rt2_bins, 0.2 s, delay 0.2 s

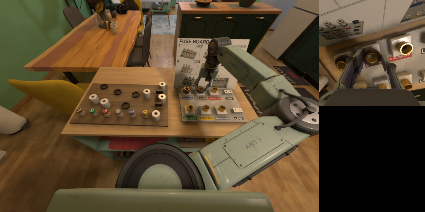R 722 -253 69, 0 0 -100, -29 -96 0, 48. Base. Head 1 53. Camera 230 1 537, 60 1 -80, 1 -100 0

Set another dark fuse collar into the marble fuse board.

0 128 128 127 128 128 128 169 128 128 128 128 128
